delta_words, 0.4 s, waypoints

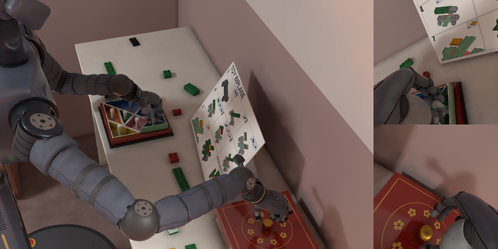R 254 1191 929, 0 100 0, 99 0 16, 46, tips 15 16 124, 24 78 125, 6 78 126, -10 40 66, -21 39 59. L -109 1229 1402, 4 100 -2, -79 2 -61, 7, tips 15 -34 124, 23 -55 125, 6 -56 125, -10 -43 56, -22 -42 51. Camera 1304, 1 67 75, 100 -1 0

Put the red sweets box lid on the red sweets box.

R up 1 away 1 open 1t500499500m500500500r500500500l500500500 L left 2 down 8 away 4 close 7t501489496i499505498m500505498r500500500l500500500
